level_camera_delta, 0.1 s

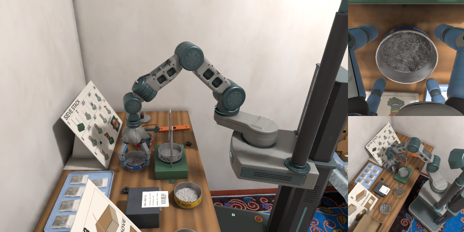R -158 679 883, 0 100 0, -65 0 -76, 118, tips 0 -68 157, 69 0 158, 0 68 158, -69 0 158. Base. Camera 1529, 1 47 88, 100 -2 0

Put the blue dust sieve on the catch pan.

R500517500500500500497t500503500i497500500m500498500r502500500 B500500500
